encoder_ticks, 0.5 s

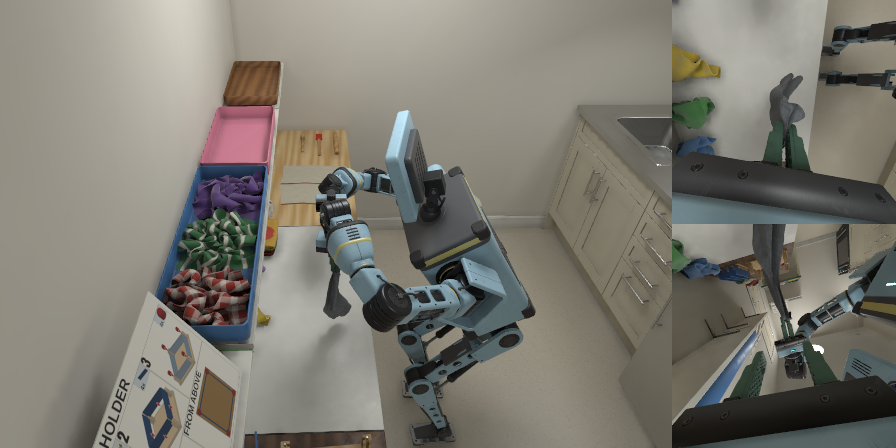R joints 86 56 -42 119 143 -43 126, 450 -102 305, 0 100 0, -100 0 1, 51. L joints 150 34 -84 101 118 -106 -29, 450 146 313, -1 0 -100, -98 20 1, 6. Torso joints 316. Base. Camera 518 1239 1348, -5 -78 -62, -100 5 2
3030,2690,1574,3406,3673,1561,3481,51,3760,2440,1089,3201,3391,844,1713,6,316,0,0,2048

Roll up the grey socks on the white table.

3053,2676,1558,3409,3655,1575,3505,51,3765,2313,1086,3135,3397,874,1848,6,316,0,0,2048
